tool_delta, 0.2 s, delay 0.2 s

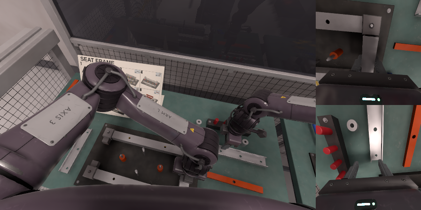R 302 670 259, 0 100 0, -27 0 -96, 60. L 110 664 116, 0 100 0, 97 0 -26, 35. Base. Head 3 56. Camera 712, 0 83 56, 100 0 0

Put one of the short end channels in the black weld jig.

R500500500500500500500 L500500509500500500465 B500500500
